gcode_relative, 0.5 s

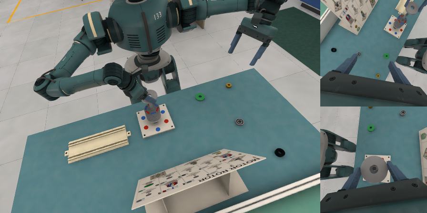R 354 -74 1035, -13 48 -87, 96 26 0, 75. L 412 302 1158, 13 -40 -91, -95 -31 0, 90. Base. Camera 863 -107 1591, -61 9 -79, 28 95 -11

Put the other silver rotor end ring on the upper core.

T1 G91 G1 X-2.3 Y1.2 Z-13.1 A0.0 B0.0 C0.0 S65.1
